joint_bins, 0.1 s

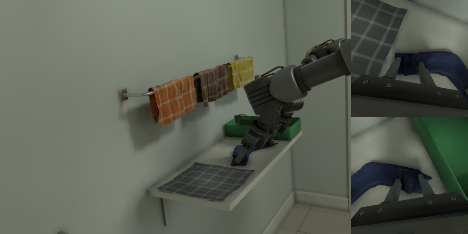R joints 72 18 -99 91 -68 -52 167, 602 -145 843, 57 -10 -82, -17 -99 0, 46. L joints 69 8 -92 78 -66 -52 156, 625 63 844, 57 6 -82, 11 -99 0, 46. Torso joints 784. Base. Camera 41 1253 1339, 57 -79 -23, -82 -56 -12

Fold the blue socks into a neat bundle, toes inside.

129 128 129 129 126 128 130 106 129 128 129 129 126 128 129 108 128 128 128 128
